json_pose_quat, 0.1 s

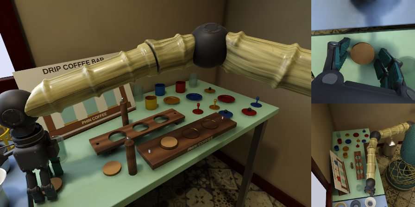R 677 411 18, -1 0 -100, 93 -37 -1, 69. Camera 210 367 433, 74 -50 -45, -58 -82 -3
{"arm": {"position": [0.677, 0.411, 0.018], "rotation": [0.002, -0.826, -0.563, 0.006], "gripper": 0.069}}

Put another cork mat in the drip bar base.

{"arm": {"position": [0.678, 0.411, 0.017], "rotation": [0.002, -0.826, -0.563, 0.005], "gripper": 0.049}}
